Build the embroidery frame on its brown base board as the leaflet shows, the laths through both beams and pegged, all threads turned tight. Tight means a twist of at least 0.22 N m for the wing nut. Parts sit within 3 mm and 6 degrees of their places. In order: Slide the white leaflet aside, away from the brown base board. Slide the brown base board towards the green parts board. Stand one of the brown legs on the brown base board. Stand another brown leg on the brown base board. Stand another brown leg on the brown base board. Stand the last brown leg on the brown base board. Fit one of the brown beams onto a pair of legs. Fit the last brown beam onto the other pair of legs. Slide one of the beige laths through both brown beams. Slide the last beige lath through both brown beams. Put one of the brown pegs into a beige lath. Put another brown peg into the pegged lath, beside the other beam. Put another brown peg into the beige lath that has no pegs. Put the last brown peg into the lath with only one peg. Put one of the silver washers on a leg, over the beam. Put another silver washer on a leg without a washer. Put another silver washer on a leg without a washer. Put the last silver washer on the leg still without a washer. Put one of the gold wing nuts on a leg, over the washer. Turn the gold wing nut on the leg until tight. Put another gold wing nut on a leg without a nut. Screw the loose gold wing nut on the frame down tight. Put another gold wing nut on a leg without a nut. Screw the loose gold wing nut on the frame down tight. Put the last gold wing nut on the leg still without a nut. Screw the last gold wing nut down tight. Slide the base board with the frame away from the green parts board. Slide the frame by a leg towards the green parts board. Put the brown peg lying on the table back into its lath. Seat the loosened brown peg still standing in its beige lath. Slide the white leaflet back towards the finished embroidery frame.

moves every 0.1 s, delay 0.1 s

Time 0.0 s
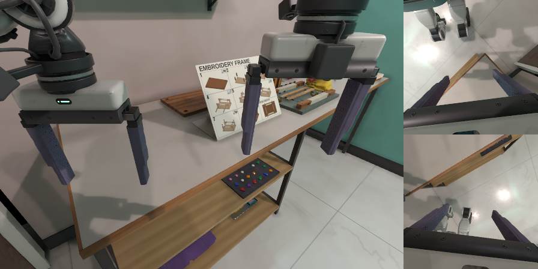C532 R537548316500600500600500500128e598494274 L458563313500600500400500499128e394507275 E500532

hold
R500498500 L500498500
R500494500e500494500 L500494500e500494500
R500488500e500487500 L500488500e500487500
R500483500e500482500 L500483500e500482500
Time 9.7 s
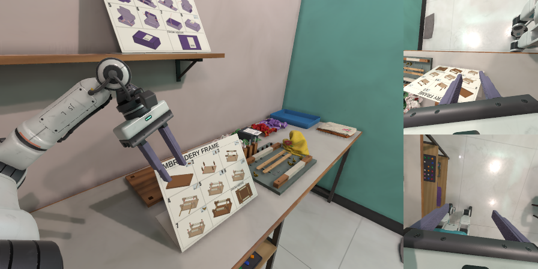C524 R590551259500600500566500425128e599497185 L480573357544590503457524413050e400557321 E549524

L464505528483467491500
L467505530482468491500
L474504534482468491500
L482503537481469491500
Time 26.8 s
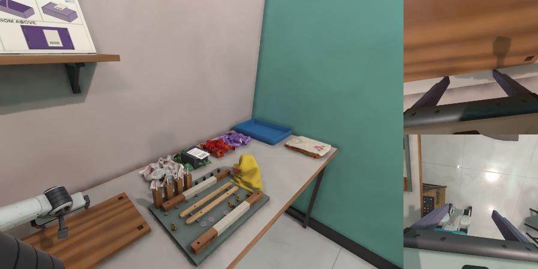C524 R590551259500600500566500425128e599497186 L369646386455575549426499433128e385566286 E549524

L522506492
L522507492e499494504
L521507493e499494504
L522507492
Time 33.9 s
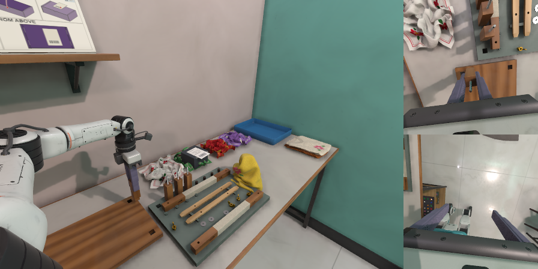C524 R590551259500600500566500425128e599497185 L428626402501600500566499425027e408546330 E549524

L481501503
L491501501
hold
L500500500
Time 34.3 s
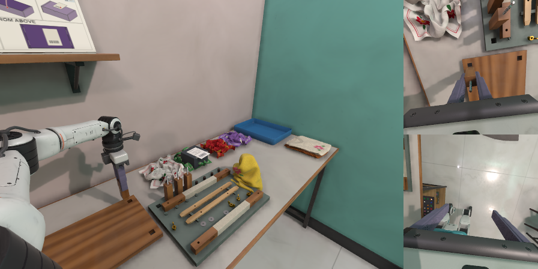C524 R590551259500600500566500425128e599497185 L421626403501600500566500425027e407546330 E549524

hold
L501500500500501500500
L502501501
L502502503
L503503503
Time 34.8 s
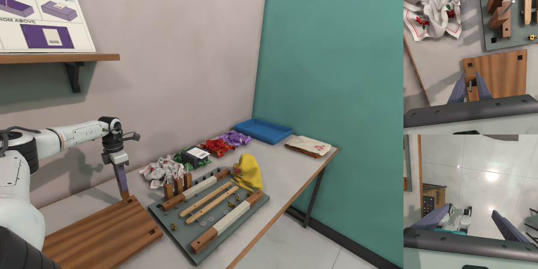C524 R590551259500600500566500425128e599497186 L421627403500600500566500424027e408546330 E549524

L503503503
L503502503
L503503503
L503503503
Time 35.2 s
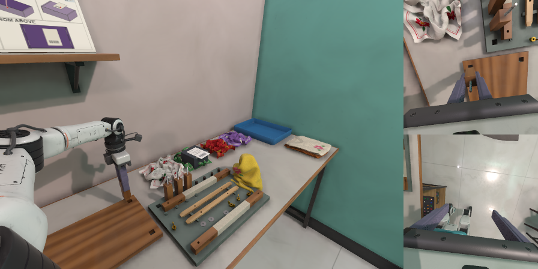C524 R590551259500600500566500425128e599497186 L423628404500600500566500425027e410546332 E549524

L502503502
L502504501
L501505501
L500505501
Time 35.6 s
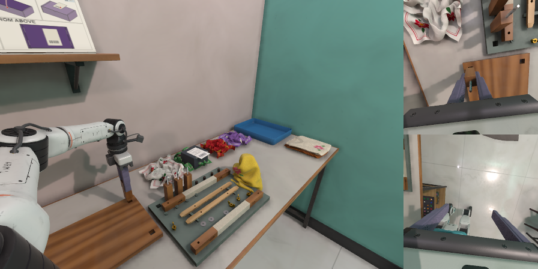C524 R590551259500600500566500425128e599497185 L424630405500600500566500424027e411546333 E549524

L500505501
L501504500
L500504500
L500505500
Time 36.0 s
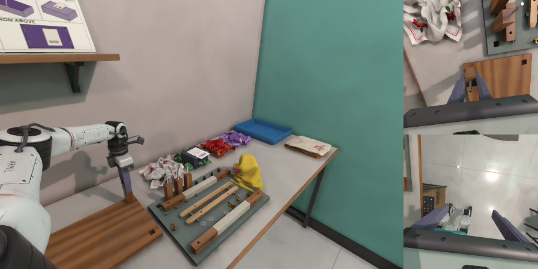C524 R590551259500600500566500425128e599497186 L424632405500600500566500424027e412546333 E549524

L500506500
L500505500
L500504500
L500505500
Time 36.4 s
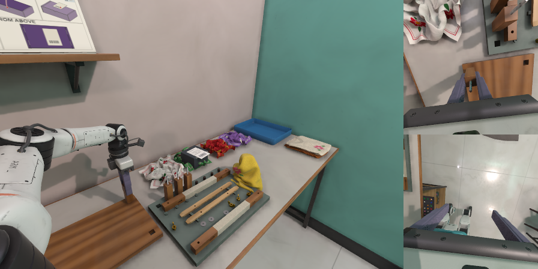C524 R590551259500600500566500425128e599497185 L424634405500600500566500424027e413546334 E549524

L500505500
hold
L500500500
hold
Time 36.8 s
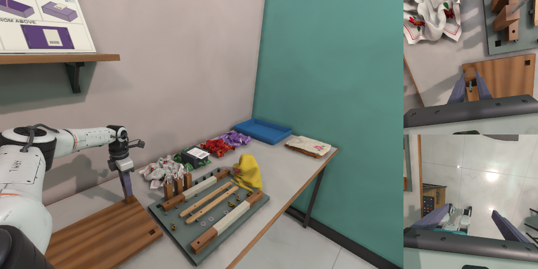C524 R590551259500600500566500425128e599497186 L423635406500600500566500424027e413546334 E549524

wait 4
L500500500500500500517
hold
hold
hold
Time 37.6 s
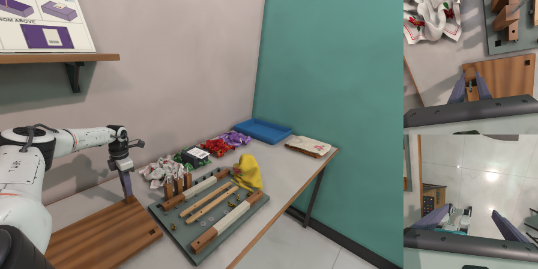C524 R590551259500600500566500425128e599497186 L424635405500600500566500424028e413546334 E549524

hold
hold
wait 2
L500493500
L500486500
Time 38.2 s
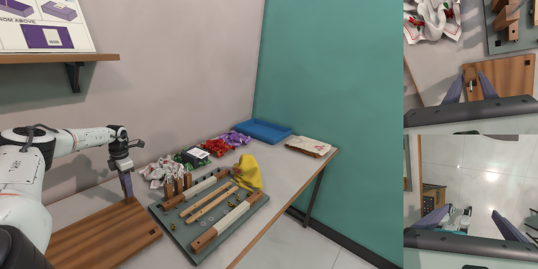C524 R590551259500600500566500425128e599497186 L424635405500600500566500424044e413546334 E549524

L500483500
L500483500500500500497
L500481500500500500497
L500479500
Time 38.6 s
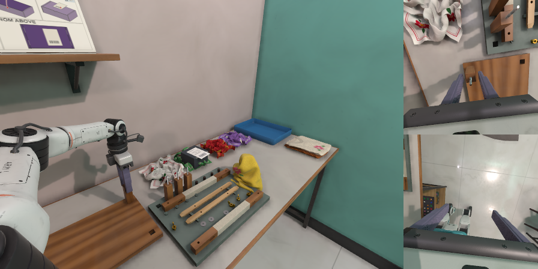C524 R590551259500600500566500425128e599497186 L424628405500600500566500424044e411546333 E549524

L504471500
L511464500
L523464501
L534470502
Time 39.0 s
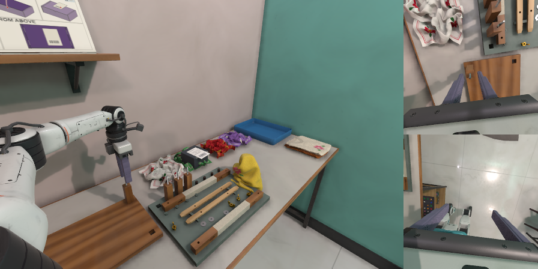C524 R590551259500600500566500425128e599497186 L427613406501600501566500425041e410544332 E549524

L543480503499499500500
L547490503
L548499503
L548504503
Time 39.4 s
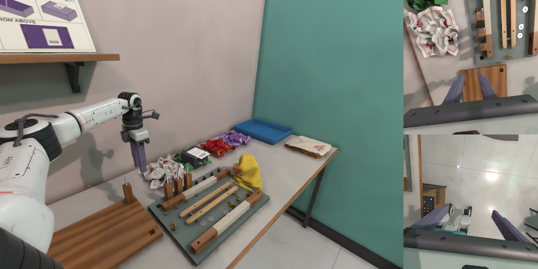C524 R590551259500600500566500425128e599497186 L446606407500600500566500425041e419541338 E549524

L544511503500499500500e524493511
L538517502
L524517502
L510516501
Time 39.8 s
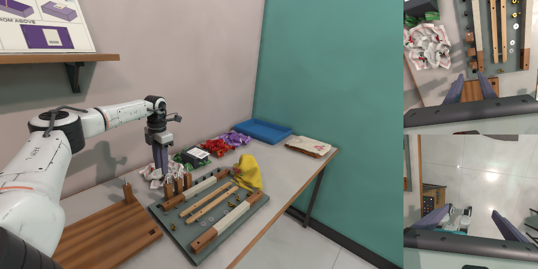C524 R590551259500600500566500425128e599497186 L464611408500600500567500426041e429540343 E549524

L502509500
hold
hold
hold
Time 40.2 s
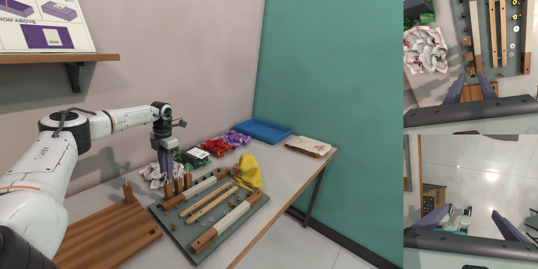C524 R590551259500600500566500425128e599497185 L465615408500600500567500426041e429541343 E549524

L500510500
L500520500
L500523500
L501522500
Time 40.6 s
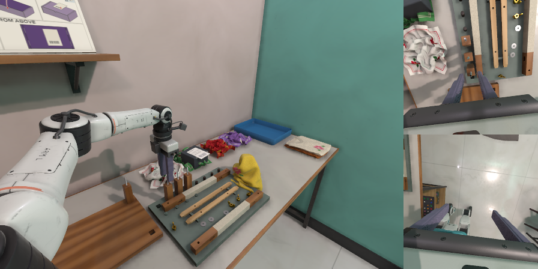C524 R590551259500600500566500425128e599497186 L465619408500600500567500426041e429542343 E549524

L500521500
L500520500
L500520500
L500519500
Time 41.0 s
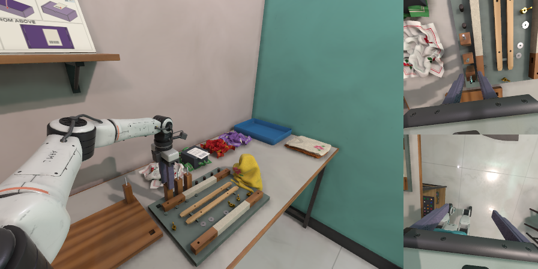C524 R590551259500600500566500425128e599497185 L466630408500600500567500426041e431545344 E549524

L500514500
L500509500
hold
hold
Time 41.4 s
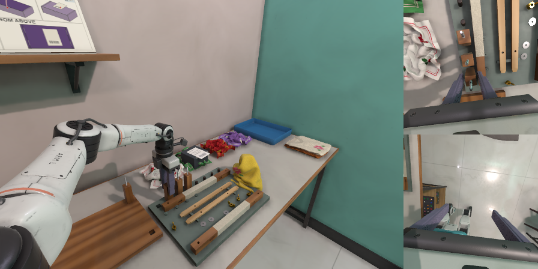C524 R590551259500600500566500425128e599497185 L466635408500600500567500426041e432546344 E549524

hold
L500500500500500500460
hold
hold
hold
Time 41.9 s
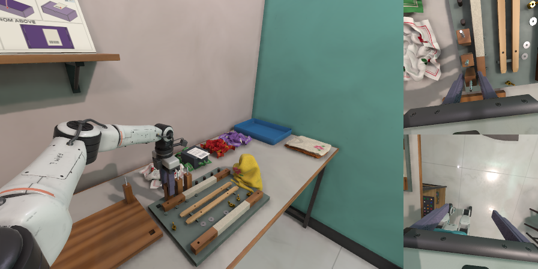C524 R590551259500600500566500425128e599497186 L466635408500600500567500426028e432546344 E549524

hold
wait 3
L500493500
L500486500
L499481499
